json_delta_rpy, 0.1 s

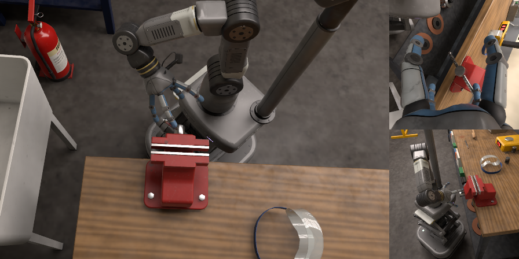R 225 2 958, -4 78 -62, 69 48 55, 126, tips 0 -73 123, 72 0 123, 0 72 124, -72 0 123. Camera 529 250 1854, -31 -18 -93, -72 69 10

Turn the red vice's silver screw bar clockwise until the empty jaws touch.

{"arm": {"position": {"x": 7.3, "y": -7.1, "z": -14.6}}}
